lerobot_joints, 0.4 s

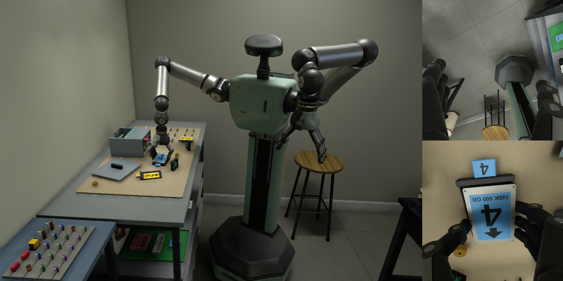R joints -34 119 9 126 -61 1 -155, 357 -435 37, -6 -12 -99, 40 -91 8, 61, tips 0 -40 145, 23 39 147, 0 39 147, -23 39 147. L joints -24 142 34 100 -79 45 -139, 495 341 330, 0 0 -100, 0 -100 0, 126, tips 0 76 145, 23 -74 147, 0 -74 147, -23 -74 147. Torso joints 692. Base. Camera 1375 551 718, -77 -50 -39, -55 84 2
{"right_j1.pos": -34.0, "right_j2.pos": 118.7, "right_j3.pos": 8.6, "right_j4.pos": 126.4, "right_j5.pos": -60.8, "right_j6.pos": 1.3, "right_j7.pos": -155.3, "right_grip.pos": 48, "right_thumb_x.pos": 0.0, "right_thumb_y.pos": -39.7, "right_thumb_z.pos": 144.6, "right_index_x.pos": 23.0, "right_index_y.pos": 38.7, "right_index_z.pos": 146.8, "right_middle_x.pos": 0.0, "right_middle_y.pos": 38.8, "right_middle_z.pos": 146.8, "right_ring_x.pos": -23.0, "right_ring_y.pos": 39.0, "right_ring_z.pos": 146.6, "left_j1.pos": -23.7, "left_j2.pos": 141.8, "left_j3.pos": 34.5, "left_j4.pos": 100.0, "left_j5.pos": -78.8, "left_j6.pos": 44.9, "left_j7.pos": -138.7, "left_grip.pos": 100, "left_thumb_x.pos": 0.0, "left_thumb_y.pos": 75.7, "left_thumb_z.pos": 144.9, "left_index_x.pos": 23.0, "left_index_y.pos": -74.1, "left_index_z.pos": 146.5, "left_middle_x.pos": 0.0, "left_middle_y.pos": -74.1, "left_middle_z.pos": 146.5, "left_ring_x.pos": -23.0, "left_ring_y.pos": -74.1, "left_ring_z.pos": 146.5, "t1.pos": 691.5, "forward.pos": 0.0, "left.pos": 0.0, "turn_left.pos": 0.0}

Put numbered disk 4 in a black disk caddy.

{"right_j1.pos": -34.6, "right_j2.pos": 118.4, "right_j3.pos": 9.1, "right_j4.pos": 125.8, "right_j5.pos": -60.0, "right_j6.pos": 2.5, "right_j7.pos": -155.8, "right_grip.pos": 36, "right_thumb_x.pos": 0.0, "right_thumb_y.pos": -22.4, "right_thumb_z.pos": 141.8, "right_index_x.pos": 23.0, "right_index_y.pos": 29.4, "right_index_z.pos": 145.9, "right_middle_x.pos": 0.0, "right_middle_y.pos": 28.4, "right_middle_z.pos": 145.8, "right_ring_x.pos": -23.0, "right_ring_y.pos": 29.8, "right_ring_z.pos": 145.7, "left_j1.pos": -23.8, "left_j2.pos": 141.8, "left_j3.pos": 34.5, "left_j4.pos": 100.0, "left_j5.pos": -78.8, "left_j6.pos": 44.9, "left_j7.pos": -138.6, "left_grip.pos": 100, "left_thumb_x.pos": 0.0, "left_thumb_y.pos": 75.7, "left_thumb_z.pos": 144.9, "left_index_x.pos": 23.0, "left_index_y.pos": -74.1, "left_index_z.pos": 146.5, "left_middle_x.pos": 0.0, "left_middle_y.pos": -74.1, "left_middle_z.pos": 146.5, "left_ring_x.pos": -23.0, "left_ring_y.pos": -74.1, "left_ring_z.pos": 146.5, "t1.pos": 691.5, "forward.pos": 0.0, "left.pos": -0.1, "turn_left.pos": 0.0}
